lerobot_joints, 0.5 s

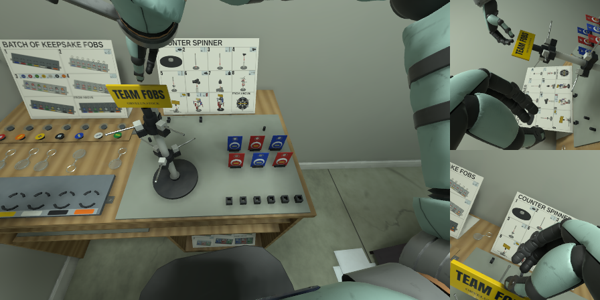R joints 121 40 -74 109 -135 99 -90, 431 73 387, 16 39 -91, 97 -22 7, 14, tips 13 26 105, 21 53 105, 5 53 106. L joints -4 57 51 127 140 -94 -19, 332 365 311, 56 -20 -80, -30 85 -43, 14, tips 12 -26 105, 20 -53 106, 6 -53 105. Torso joints 289. Base. Head -10 48. Camera 110 -13 550, 60 -12 -79, -18 -98 2
{"right_j1.pos": 121.3, "right_j2.pos": 40.3, "right_j3.pos": -73.8, "right_j4.pos": 109.3, "right_j5.pos": -135.4, "right_j6.pos": 98.7, "right_j7.pos": -90.0, "right_grip.pos": 17, "right_thumb_x.pos": 13.1, "right_thumb_y.pos": 26.2, "right_thumb_z.pos": 104.6, "right_index_x.pos": 20.6, "right_index_y.pos": 52.8, "right_index_z.pos": 105.1, "right_middle_x.pos": 5.3, "right_middle_y.pos": 52.5, "right_middle_z.pos": 105.7, "left_j1.pos": -3.8, "left_j2.pos": 56.9, "left_j3.pos": 51.1, "left_j4.pos": 127.0, "left_j5.pos": 140.5, "left_j6.pos": -93.9, "left_j7.pos": -19.4, "left_grip.pos": 18, "left_thumb_x.pos": 12.1, "left_thumb_y.pos": -25.6, "left_thumb_z.pos": 104.7, "left_index_x.pos": 19.7, "left_index_y.pos": -52.7, "left_index_z.pos": 105.5, "left_middle_x.pos": 5.6, "left_middle_y.pos": -52.7, "left_middle_z.pos": 105.4, "t1.pos": 289.3, "forward.pos": 0.0, "left.pos": 0.0, "turn_left.pos": 0.0, "pan.pos": -10.3, "tilt.pos": 48.0}

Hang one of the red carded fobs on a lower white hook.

{"right_j1.pos": 132.4, "right_j2.pos": 30.9, "right_j3.pos": -90.8, "right_j4.pos": 91.6, "right_j5.pos": -132.7, "right_j6.pos": 122.3, "right_j7.pos": -91.7, "right_grip.pos": 17, "right_thumb_x.pos": 13.2, "right_thumb_y.pos": 26.8, "right_thumb_z.pos": 104.6, "right_index_x.pos": 20.5, "right_index_y.pos": 52.9, "right_index_z.pos": 105.0, "right_middle_x.pos": 5.3, "right_middle_y.pos": 52.6, "right_middle_z.pos": 105.7, "left_j1.pos": -3.7, "left_j2.pos": 57.0, "left_j3.pos": 51.1, "left_j4.pos": 127.1, "left_j5.pos": 140.4, "left_j6.pos": -93.9, "left_j7.pos": -19.3, "left_grip.pos": 18, "left_thumb_x.pos": 12.1, "left_thumb_y.pos": -25.2, "left_thumb_z.pos": 105.0, "left_index_x.pos": 19.7, "left_index_y.pos": -52.8, "left_index_z.pos": 105.6, "left_middle_x.pos": 5.6, "left_middle_y.pos": -52.9, "left_middle_z.pos": 105.5, "t1.pos": 289.1, "forward.pos": 0.0, "left.pos": 0.0, "turn_left.pos": 0.0, "pan.pos": -10.3, "tilt.pos": 48.0}
